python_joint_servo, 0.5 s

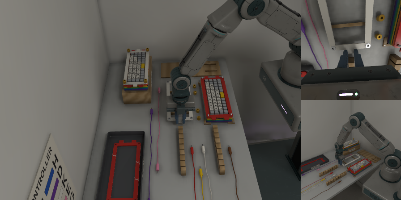R joints -13 46 -8 103 12 31 -85, 569 58 36, 1 0 -100, -99 15 0, 17. Torso joints 552. Base. Camera 739 930 980, -4 -73 -68, -99 12 -7
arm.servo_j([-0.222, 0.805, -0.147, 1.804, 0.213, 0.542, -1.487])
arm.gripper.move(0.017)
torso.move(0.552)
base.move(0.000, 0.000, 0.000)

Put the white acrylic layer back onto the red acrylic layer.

arm.servo_j([-0.258, 0.655, -0.160, 1.934, 0.186, 0.560, -1.451])
arm.gripper.move(0.000)
